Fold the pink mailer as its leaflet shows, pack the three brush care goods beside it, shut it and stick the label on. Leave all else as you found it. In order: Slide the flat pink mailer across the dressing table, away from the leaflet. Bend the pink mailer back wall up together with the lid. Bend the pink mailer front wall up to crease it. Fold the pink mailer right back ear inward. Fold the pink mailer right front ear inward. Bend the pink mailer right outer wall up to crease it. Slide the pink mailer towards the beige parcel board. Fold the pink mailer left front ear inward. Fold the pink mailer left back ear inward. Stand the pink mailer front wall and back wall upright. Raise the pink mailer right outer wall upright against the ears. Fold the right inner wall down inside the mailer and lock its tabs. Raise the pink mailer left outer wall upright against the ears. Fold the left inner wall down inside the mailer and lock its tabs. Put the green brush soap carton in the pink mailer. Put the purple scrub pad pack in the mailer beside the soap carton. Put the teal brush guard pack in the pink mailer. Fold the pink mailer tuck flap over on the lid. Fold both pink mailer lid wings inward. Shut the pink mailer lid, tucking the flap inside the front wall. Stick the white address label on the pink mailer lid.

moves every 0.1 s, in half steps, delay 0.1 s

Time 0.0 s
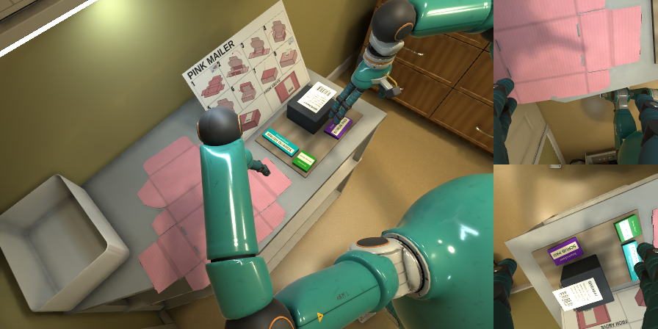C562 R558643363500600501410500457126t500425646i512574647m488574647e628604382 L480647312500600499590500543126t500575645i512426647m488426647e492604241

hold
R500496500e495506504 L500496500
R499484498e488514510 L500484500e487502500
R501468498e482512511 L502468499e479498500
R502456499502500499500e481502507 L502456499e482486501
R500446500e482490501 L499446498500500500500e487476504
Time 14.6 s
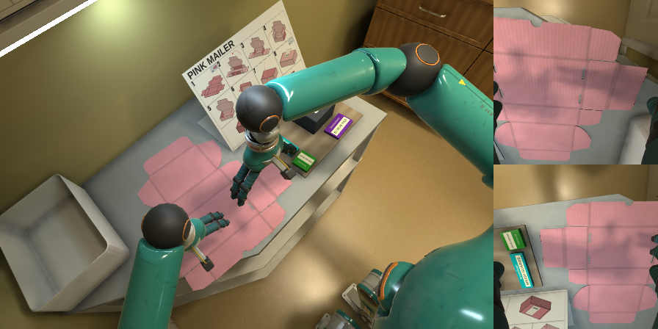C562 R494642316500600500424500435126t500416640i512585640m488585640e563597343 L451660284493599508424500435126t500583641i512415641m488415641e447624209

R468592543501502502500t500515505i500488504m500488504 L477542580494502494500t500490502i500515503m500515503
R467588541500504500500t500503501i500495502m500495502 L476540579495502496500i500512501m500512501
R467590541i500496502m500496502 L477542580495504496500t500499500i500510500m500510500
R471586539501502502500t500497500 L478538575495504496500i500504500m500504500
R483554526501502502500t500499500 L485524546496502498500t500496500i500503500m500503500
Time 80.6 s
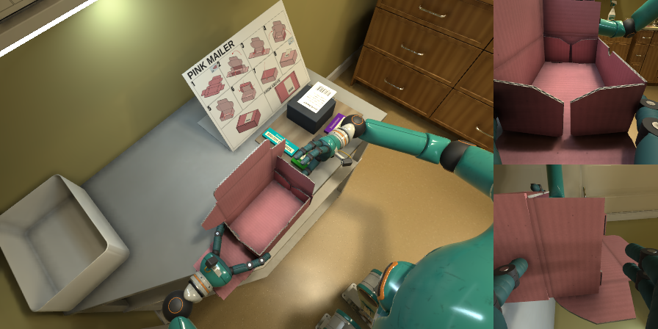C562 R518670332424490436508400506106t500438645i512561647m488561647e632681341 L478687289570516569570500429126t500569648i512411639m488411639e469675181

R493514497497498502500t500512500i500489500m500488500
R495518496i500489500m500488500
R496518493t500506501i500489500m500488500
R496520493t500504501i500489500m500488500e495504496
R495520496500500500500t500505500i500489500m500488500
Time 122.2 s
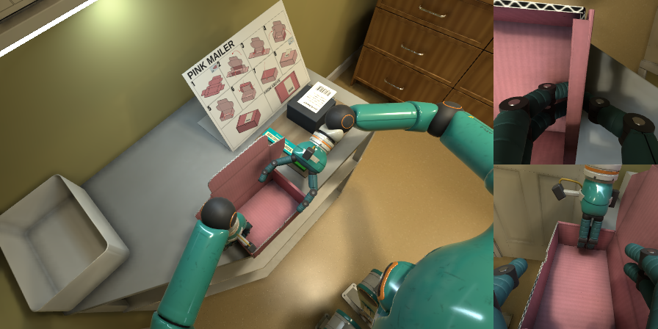C562 R509663318441547435420477556106t500438645i512561647m488561646e616653361 L471690293503600503429505430003t500510644i512490645m488490646e449636221

R573462566552442494500e486416526 L478500532
R571466563554442495500 L476500533
R567474557554444495500 L476502533
R564480549555444492500 L476500533
R565484543557446491500 L478500532
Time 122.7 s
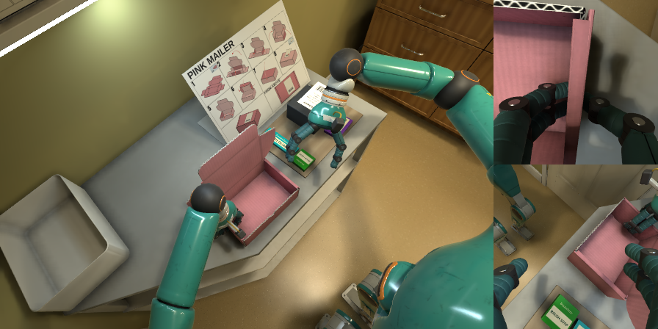C562 R527655334473577443406467501106t500438645i512561647m488561646e614637365 L465691301504600503429505430003t500510644i512490645m488490645e451636226

R565484536558446493500e509430506 L480500528
R568488529559446494500e524416503 L482500527
R566490523559448494500e533420499 L486498522
R560494518553452493500e531436496 L488500515
R536498510533470495500e519464497
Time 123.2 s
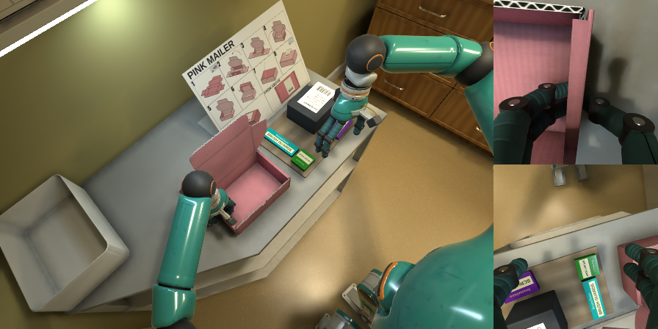C562 R547652345498600491421493439106t500438645i512561647m488561646e620615366 L460691309504600503429505430003t500510644i512490645m488490646e453636233

R512500504e506488498
Re502494499
hold
R499498498500500500500
L500502500
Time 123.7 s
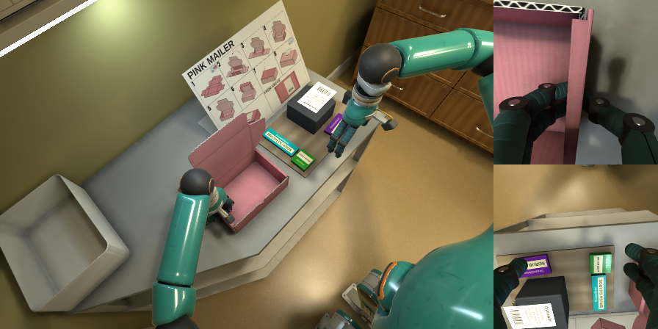C562 R551652346500600500427500432106t500438645i512561647m488561646e621612366 L459690310503600504429505430003t500510644i512490645m488490646e453636234

hold
hold
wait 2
R450528512505500504500t500508500i500492500m500491500 L500504500
R400556526508498509500t500512500i500488500m500488500 L500508500
R379568531508498509500m500488500 L498510501
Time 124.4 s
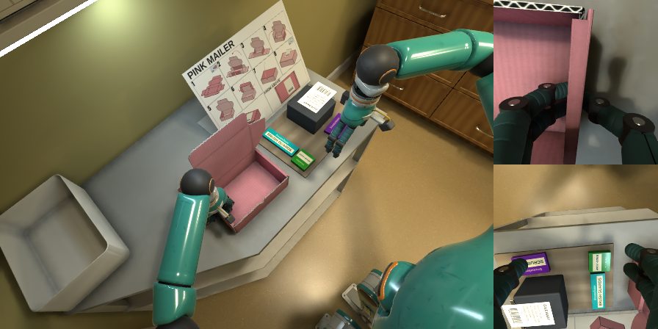C562 R546654347499600502427500432104t500439645i512560647m488560646e617614366 L459691310503600504429505430003t500510644i512490645m488490645e453636234

R386564528510500508500t500507500i500490500m500495500
R432540517507500507500t500504500i500495500m500495500
R476514507t500504500i500496500m500495500
Rt500497501i500497500
Rt500507501i500489500m500489500
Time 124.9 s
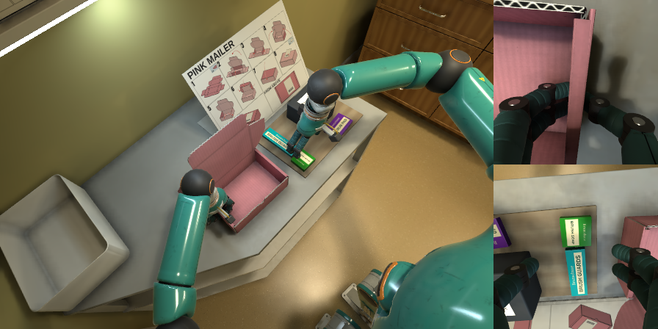C562 R524666353493600507427500431079t500451645i512546647m488547646e600622365 L459691310503600504429505430003t500510644i512490645m488490645e453636234

Rt500501500i500499500m500499500
Rt500511500i500493500m500493500
R500522500t500500499i500505500m500504500 L500500500t500489495i500509496m500509496
R499560498 L500498500t500499500i500501500m500501500
R499580498 L500494500t500502500i500499500m500499500
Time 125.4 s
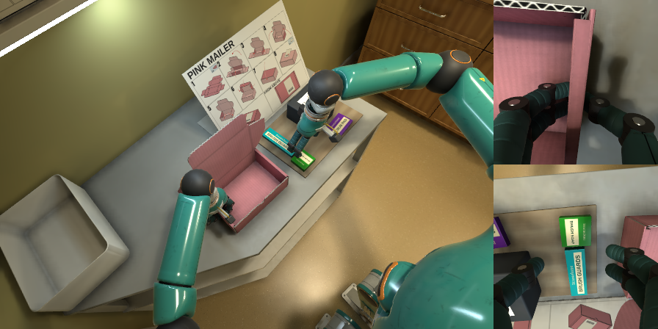C562 R524670353493599507427500431068t500457646i512541647m488541647e601625365 L459691310503600504429505430004t500511644i512490645m488489646e453636234

R500574500 L500486500t500503500i500498500m500497500
R500560500 L499474498t500503499i500497499m500497499
R502550499 L499462498t500508500i500491500m500492500
R500540500 L499452498t500509501i500491501m500491501
R500532500 L498444497i500492501
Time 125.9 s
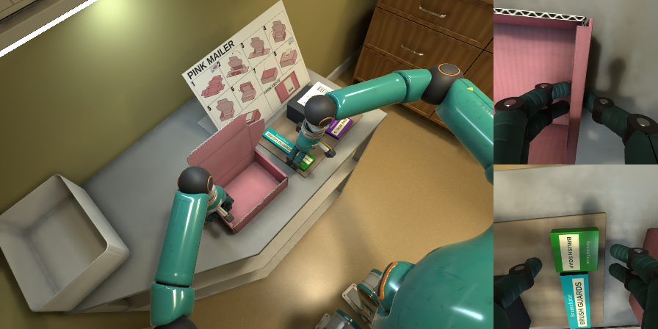C562 R524686352493599507428500431074t500454645i512545647m488545646e602632364 L459686309503600504429505430013t500515644i512486645m488485645e453634233

R500520500 L495434496
L495424496t500502500e497456502
Re498492501 L496438498
L499470498t500501500i500499500
L500494500
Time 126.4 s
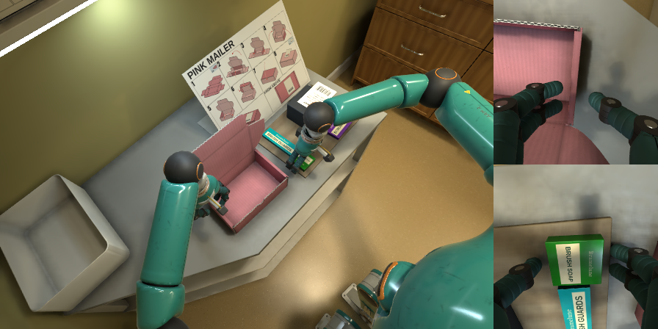C562 R524691353493599507428500431074t500454645i512545647m488545646e602633364 L458668309503600504429505430028t500523645i512478646m488478647e452625234

hold
hold
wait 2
L502502499
hold
hold
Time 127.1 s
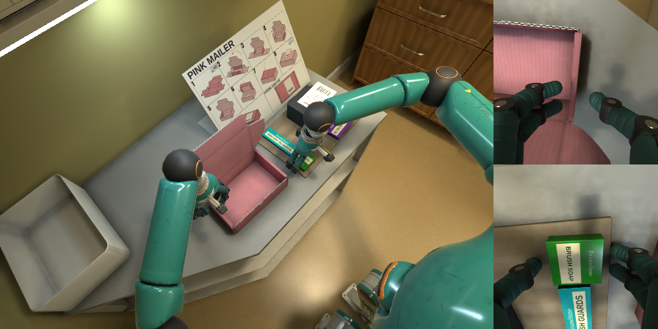C562 R524691352493599507428500431074t500454645i512545647m488545646e602633364 L458668309504600504429505430028t500523645i512477646m488478647e452625234

hold
R500502500
R500506500
R500508500
R500500500
hold
Rt500500501
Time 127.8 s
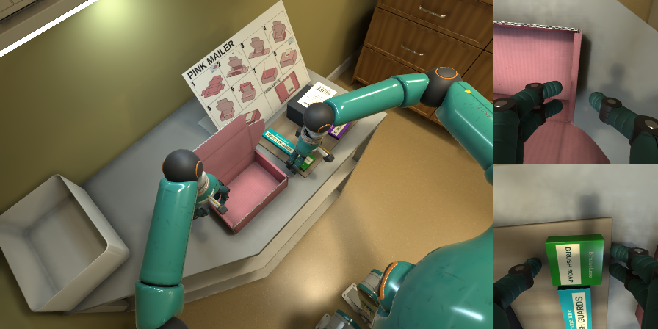C562 R524691352493599507428500431074t500454645i512545647m488545646e602634364 L458668308504600504429505430028t500523645i512477646m488478647e452625234

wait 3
Ri500499500m500499500
Rt500509500i500491500m500491500
Rt500511500i500488500m500488500
R500502500500500500500t500511500i500488500m500488500
R500502500t500510500i500500499m500495500
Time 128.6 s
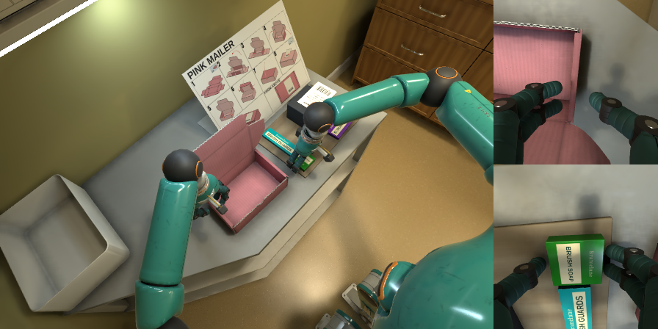C562 R524691352493599507428500431061t500460646i512540647m488537647e602634364 L458668308504600504429505430028t500523645i512477646m488478647e452625234

Rt500505499i500501499m500495500
Rt500505498i500495499
Rt500515496i500486498m500487497
Rt500524493i500478496m500480495
Rt500525493i500477496m500478494
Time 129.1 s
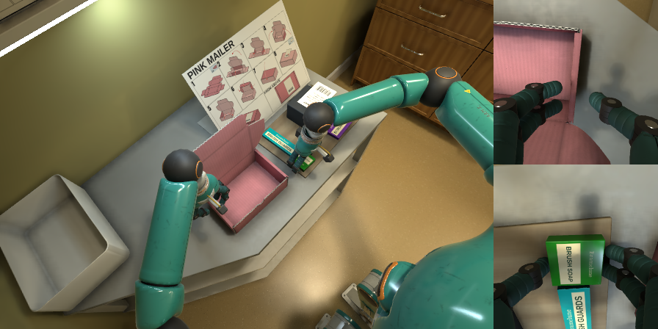C562 R524691352493599507428500431052t500467645i512538646m488535647e601634364 L458668308504600504429505430028t500523645i512477646m488478647e452625234

Rt500524493i500477495m500474493
Rm500473493
Rt500522493
hold
R505492504 L489490488498488487500
R506476506 L472474468493470468500
R503450505 L462462458492460455500
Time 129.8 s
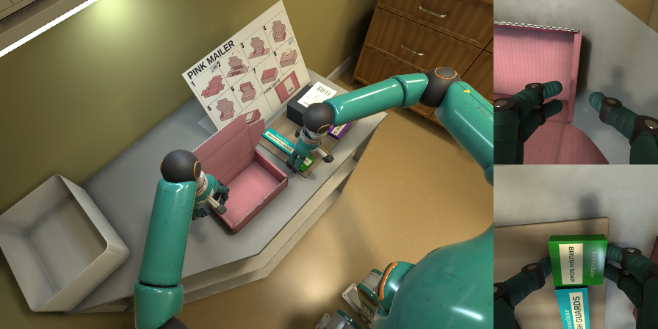C562 R524691352492599507428499431050t500469644i512537646m488535647e601634364 L458667307507600503431507428028t500523645i512477646m488478647e452625233

R498430501t500524493i500481496 L462462458491458451500
R497412499 L463464462491458451500e494482480
R498400501 L467464469489456452500e496482486
R475418502 L474460476491456453500e497494492
R439462502499502498500 L484464484491458453500e499504496
